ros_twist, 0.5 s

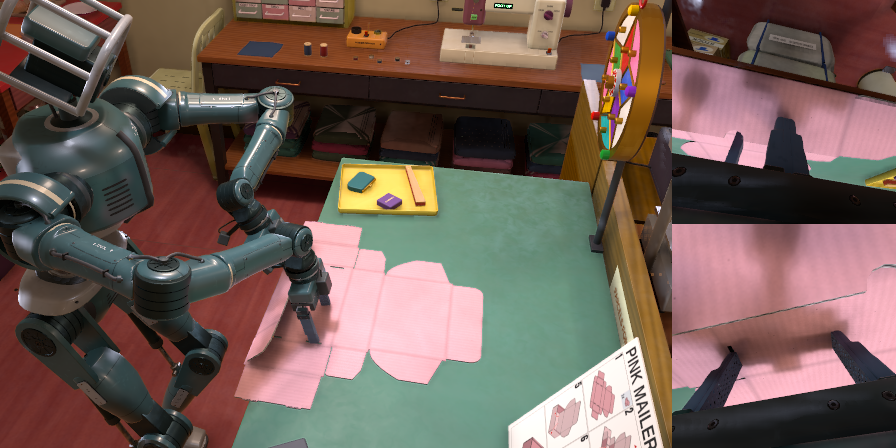R 532 -72 877, 23 0 -97, -1 100 0, 101. L 437 42 909, 51 1 -86, 1 100 1, 0. Base. Camera 765 -1011 1848, -16 78 -60, 98 20 -1

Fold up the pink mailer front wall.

right_twist: {linear: {x: 0.000, y: 0.000, z: 0.000}, angular: {x: 0.00, y: 0.00, z: 0.00}}
right_gripper: {position: 0.102}
left_twist: {linear: {x: -0.068, y: 0.000, z: 0.036}, angular: {x: -0.01, y: 0.13, z: 0.01}}
left_gripper: {position: 0.000}
cmd_vel: {linear: {x: 0.000, y: 0.000}, angular: {z: 0.000}}
